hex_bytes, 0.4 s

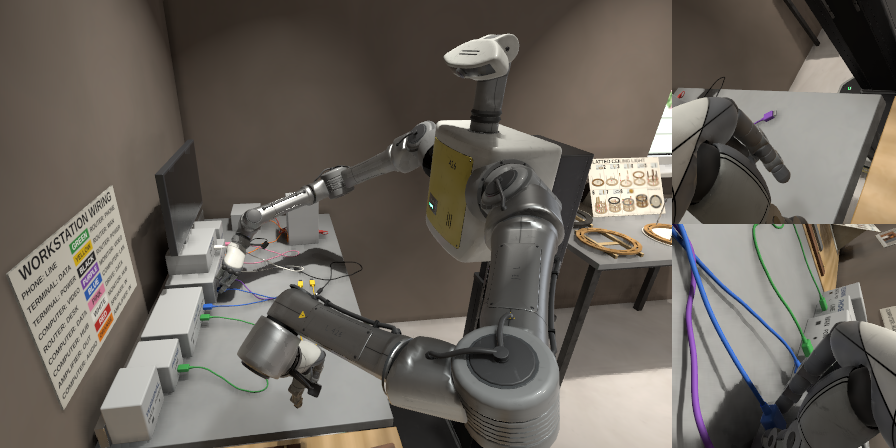R -373 738 1077, -53 84 -13, 15 -5 -99, 7, tips 16 35 134, 17 68 136, 7 49 67, -11 46 60. L -53 634 557, -8 100 4, -46 0 -89, 19, tips 15 -26 134, 16 -75 135, 7 -47 80, -11 -43 71. Base. Camera 776, 1 42 91, 100 -1 0

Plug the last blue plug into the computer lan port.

800800800800800800CCF7DF7658057FE87A7F98017EE8708007FA859800800800800800800D22800800800800800800800800800800800800800800800
